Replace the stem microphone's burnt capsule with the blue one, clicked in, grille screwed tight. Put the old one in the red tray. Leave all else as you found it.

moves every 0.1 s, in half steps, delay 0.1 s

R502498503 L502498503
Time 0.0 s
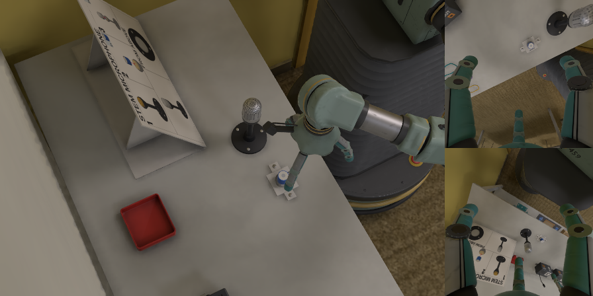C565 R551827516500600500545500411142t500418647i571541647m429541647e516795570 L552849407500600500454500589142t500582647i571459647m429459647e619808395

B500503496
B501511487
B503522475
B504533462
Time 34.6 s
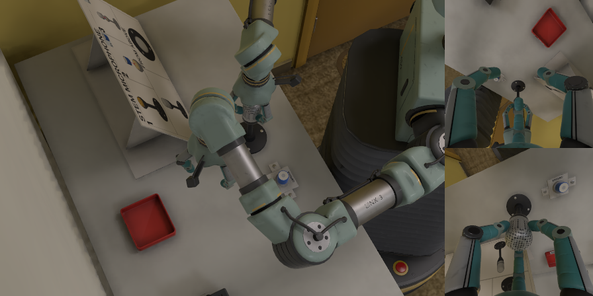C565 R525882450500600500463500407036t500474645i522513646m477513646e542827518 L502853402500600500401500490072t500544647i538478647m462478647e545818351

R501496502500374500500
R501496502500366500500
R503496500500362500500
R503496500498362501500
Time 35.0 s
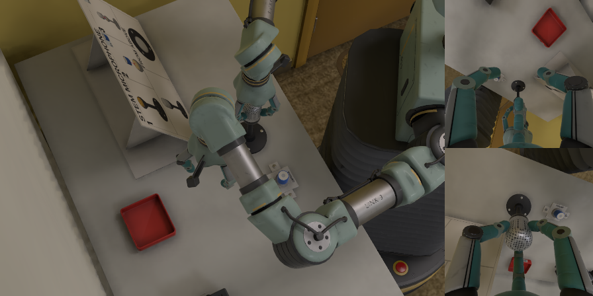C565 R525882450500600500531500405036t500474645i522513646m477513646e542823518 L502853402500600500401500490072t500544647i538478647m462478647e545818351

R503496500498362501500
R503496500498362501500
R503496500500362500500
R503496500501362502500e503488498
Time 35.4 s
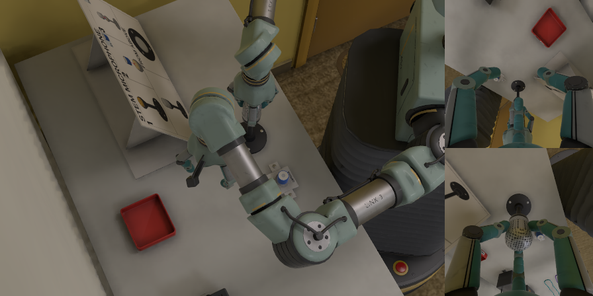C565 R525882450500600500589500454036t500474645i522513646m477513646e543819518 L502853402500600500401500490072t500544647i538478647m462478647e545818351

R503496500500362500500
R503496500500362500500
R503496500500362500500
R506496501500362500500
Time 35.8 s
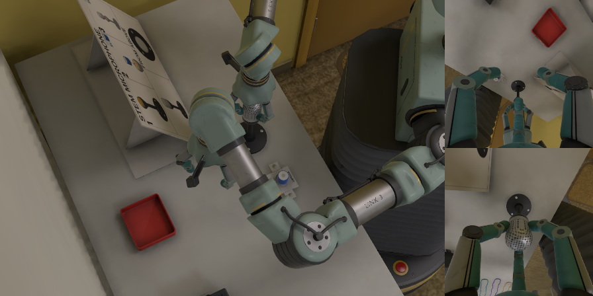C565 R525882450500600500595500530036t500475645i522513646m477513646e544816518 L502853402500600500401500490072t500544647i538478647m462478647e545818351

R506496501500360500500
R506496501500360500500
R506496501500362500500
R506496501500362500500
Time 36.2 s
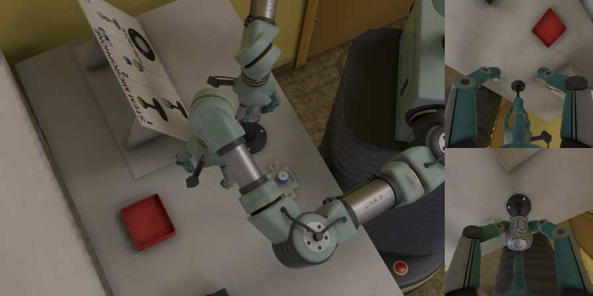C565 R525881450500600500546500589036t500475645i522513646m477513646e545813517 L502853402500600500401500490072t500544647i538478647m462478647e545818351

R504496502500362500500
R504496502500362500500
R504496502500362500500
R504498502500362500500
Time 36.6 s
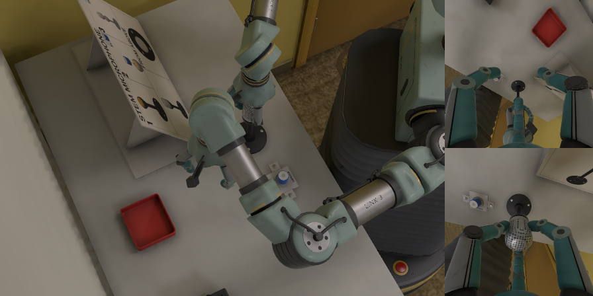C565 R525881450500600500470500595036t500474645i522513646m477513646e545811517 L502853402500600500401500490072t500544647i538478647m462478647e545818351

R504498502500362500500
R504498502500362500500
R504496502500362500500
R502498503500362500500
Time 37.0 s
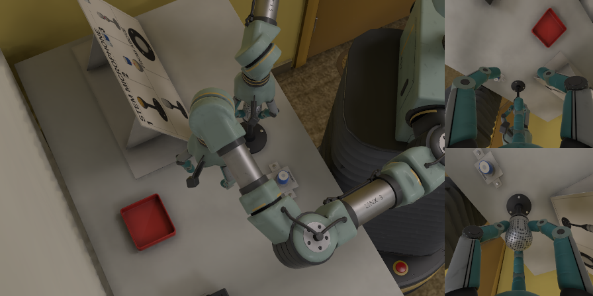C565 R525881450500600500412500547036t500475645i522513646m477513646e546809516 L502853402500600500401500490072t500544647i538478647m462478647e545818351

R502498503500362500500
R502496503500378500500
R504492502500404500500
R504490502500438500500
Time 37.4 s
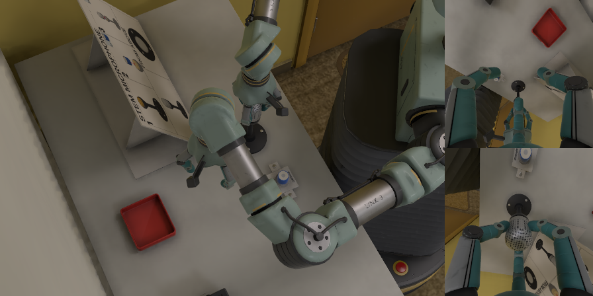C565 R525881450500600500403500475036t500475645i522513646m477513646e546808516 L502853402500600500401500490072t500544647i538478647m462478647e545818351

R501492502500466500500i463477472m539478471
R501494502
hold
hold
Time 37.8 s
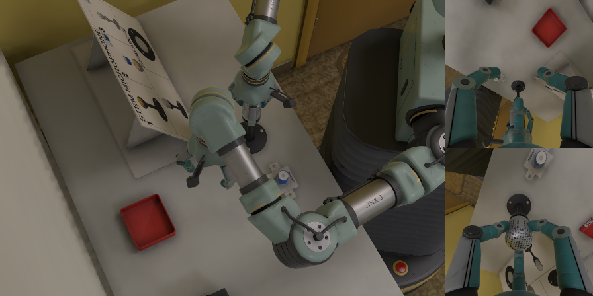C565 R525881450500600500411500455036t500474645i522513646m477513645e547807516 L502853402500600500401500490072t500544647i538478647m462478647e545818351

hold
hold
hold
R504498502
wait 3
R504480502
R504460502 L506498505t500495500i496502500m504502500
R505444507498500501500 L513504522t500488500i490506500m510506500
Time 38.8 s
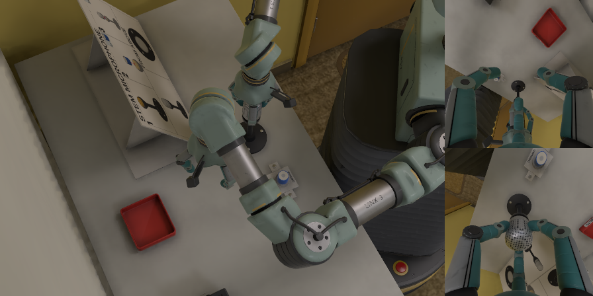C565 R525880450500600500411500455036t500474645i522513646m477513645e547807516 L502853402500600500401500490072t500544647i538478647m462478647e545818351

R506442515497502502500 L525512546t500488500i490506500m510506500
R509456538487504509500 L539522577t500488500i489506500m511506500
R513474561478508513500 L551530601t500495499i494503499m506503499
R520494581469512519500i462479471m537476471 L558534615t500484494i481511492m519511492e452542565
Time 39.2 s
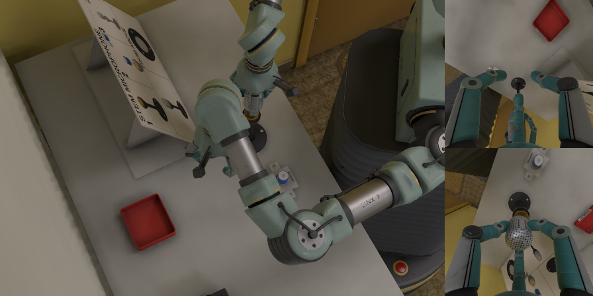C565 R526871453498600496410496456036t500474645i523512646m478514645e549802519 L506856409500600500401500490045t500530647i527485647m473485647e543820354

R522508592463514521500 L561536623t500497499i497502499m503502499
R523526586460514520500e534570664 L563538622t500489496i487508494m513508494
R522544577459512521500e540588655 L562538620t500506503i507496504m493496504e456528584
R520564567459512519500 L562538617e461526591
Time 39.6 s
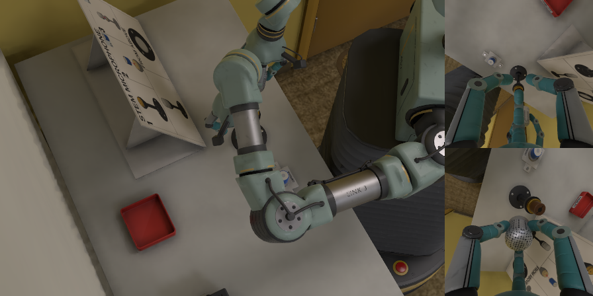C565 R528873466485596477409478466036t500474645i522512646m477513645e554807544 L515862429500600500401500490022t500520643i516491642m484491642e535826365

R518576561459512519500 L559536613i508495504e464528596
R518580558459512519500 L551530594
R519578552461510517500 L537520571
R518564543466508514500 L524512542
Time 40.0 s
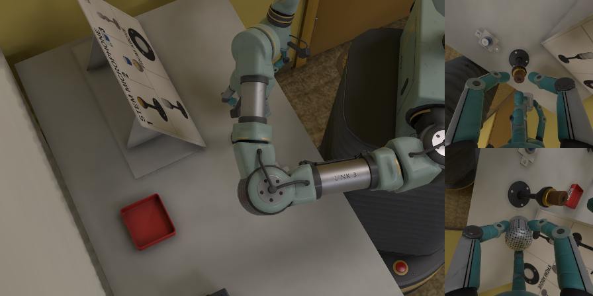C565 R530886476473586457410462479036t500474645i522512646m477513645e561825567 L524868447500600500401500490038t500527646i523487646m477487647e529831379

R514548531474506511500 L514504520
R510528518
R505512507
hold
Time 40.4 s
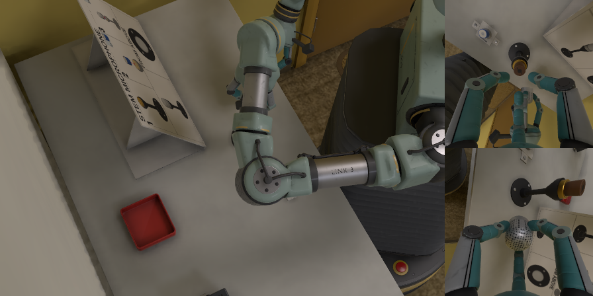C565 R532893481467577446412454488036t500474645i522512646m477513645e571839579 L526869451500600500401500490038t500527646i523487646m477487647e528832385

hold
R502498499
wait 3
R502498496 L499498496
R501498494i462479472m537476471
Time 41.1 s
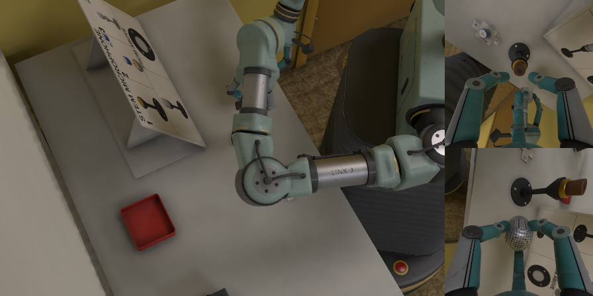C565 R532894481467577446412454488036t500474645i522512646m477513645e571840580 L526869451500600500401500490038t500527646i523487646m477487647e528832385

hold
hold
L503498498
hold
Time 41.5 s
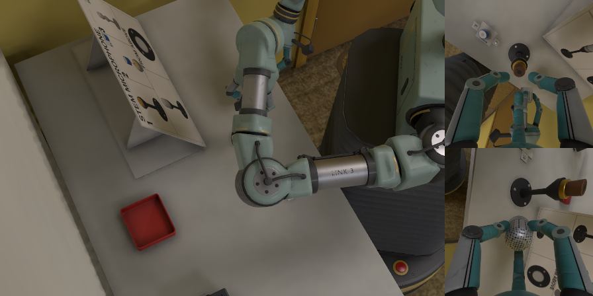C565 R532894481467577446412454488036t500474645i522513646m477513645e571840579 L526869450500600500401500490038t500527646i523487646m477487647e528832384

hold
L500518497
L500536497
L500550497
L500550497t500496500i497502500m504502500
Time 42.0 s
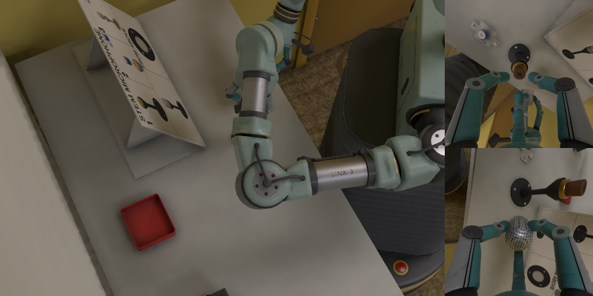C565 R532894481467577446412454488036t500474645i522513646m477513645e571840579 L525873450500600500401500490038t500527646i523487646m477487647e528834384

L500546497t500492500i493504500m507504500
L502538499t500491497i489506496m511506496
L502524499t500498500i498501500m502501500
Li499500501m503502501
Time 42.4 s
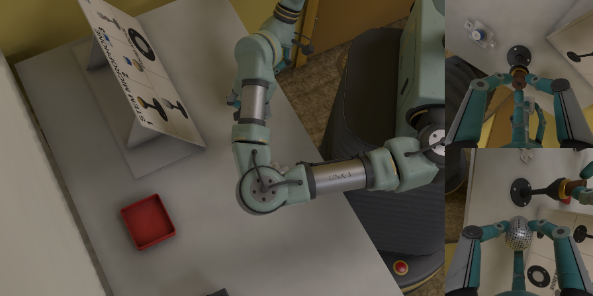C565 R532894481467577446412454488036t500474645i522513646m477513645e571840579 L525880450500600500401500490023t500520646i517490645m484491645e527840383

Lt500488495i486508493m514508493
Lt500475487i470517479m529517479
Lt500472484i467519474m533519473
Lt500479489i474515482m526515482
